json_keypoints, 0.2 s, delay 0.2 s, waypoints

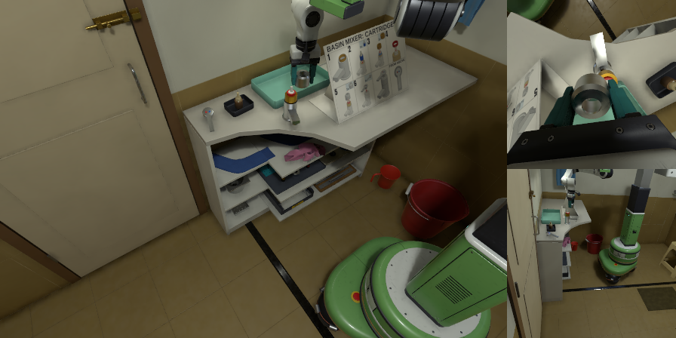R 663 19 989, 0 0 -100, 53 85 0, 54. Base. Camera 6 673 1587, 54 -35 -77, -58 -81 -4
{"arm": {"points": [663.9, 18.6, 1109.5, 643.6, -12.7, 989.5, 683.0, 50.3, 989.4]}, "base": [0.0, 0.0, 0.000]}

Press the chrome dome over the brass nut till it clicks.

{"arm": {"points": [694.1, 30.7, 1095.5, 678.8, 2.9, 975.3, 710.3, 59.5, 975.7]}, "base": [-0.2, -0.4, 0.000]}
